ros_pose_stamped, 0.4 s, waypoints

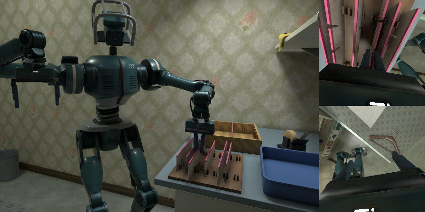R 307 -370 1049, 0 0 -100, 0 -100 0, 110. L 516 182 850, 0 0 -100, -80 -60 1, 13. Base. Camera 1161 -403 1180, -84 51 -18, 52 86 2
right_pose: {position: {x: 0.3071, y: -0.3698, z: 1.0485}, orientation: {x: 1.000, y: 0.000, z: 0.000, w: 0.000}}
right_gripper: {position: 0.1100}
left_pose: {position: {x: 0.5158, y: 0.1819, z: 0.8500}, orientation: {x: 0.894, y: -0.448, z: -0.001, w: 0.003}}
left_gripper: {position: 0.0128}
base: {forward: 0.0000, left: 0.0000, turn_left: 0.000}

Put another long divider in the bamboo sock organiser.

left_pose: {position: {x: 0.5158, y: 0.1820, z: 0.8473}, orientation: {x: 0.896, y: -0.445, z: -0.001, w: 0.003}}
base: {forward: -0.0001, left: 0.0001, turn_left: 0.000}
